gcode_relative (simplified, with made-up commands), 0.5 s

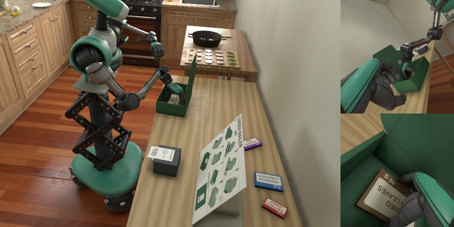R 459 58 17, 0 -10 -100, 99 -13 1, 96, tips 14 -11 123, 21 101 125, 4 100 125, -13 100 122, -28 96 106. L 288 358 168, 27 -59 -76, -31 69 -65, 39, tips 15 -20 124, 21 -74 125, 4 -74 125, -13 -74 121, -27 -77 110. Base. Camera 519 -1400 935, -5 82 -57, 99 10 5

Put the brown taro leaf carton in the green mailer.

T1 M100 (thumb) 0.3 -10.7 -4.9
T1 M100 (index) -0.1 11.0 -4.3
T1 M100 (middle) 0.0 11.0 -2.1
T1 M100 (ring) -0.1 10.7 -2.1
T1 M100 (little) -0.1 8.3 -5.2
T2 G91 G1 X0.0 Y0.0 Z0.0 A0.0 B0.0 C0.0 S38.7
